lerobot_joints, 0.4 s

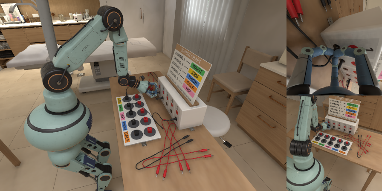R joints -20 41 131 -152 59 -138, 514 99 44, 85 -10 -51, 27 -75 60, 5, tips 0 -11 133, 6 3 129, -11 9 132. Torso joints 272. Base. Camera 232 -704 612, 18 80 -57, 97 -24 -2
{"j1.pos": -20.0, "j2.pos": 40.7, "j3.pos": 130.6, "j4.pos": -151.8, "j5.pos": 59.5, "j6.pos": -137.6, "grip.pos": 4, "thumb_x.pos": 0.0, "thumb_y.pos": -10.8, "thumb_z.pos": 132.7, "index_x.pos": 5.8, "index_y.pos": 3.2, "index_z.pos": 128.6, "middle_x.pos": -11.2, "middle_y.pos": 8.8, "middle_z.pos": 132.0, "t1.pos": 272.1, "forward.pos": 0.0, "left.pos": 0.0, "turn_left.pos": 0.0}

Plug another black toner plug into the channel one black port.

{"j1.pos": -19.6, "j2.pos": 40.9, "j3.pos": 129.2, "j4.pos": -151.9, "j5.pos": 58.4, "j6.pos": -138.2, "grip.pos": 0, "thumb_x.pos": 0.0, "thumb_y.pos": -4.6, "thumb_z.pos": 128.7, "index_x.pos": 3.9, "index_y.pos": 1.8, "index_z.pos": 127.4, "middle_x.pos": -4.5, "middle_y.pos": 2.7, "middle_z.pos": 127.0, "t1.pos": 272.1, "forward.pos": -0.1, "left.pos": 0.0, "turn_left.pos": 0.0}
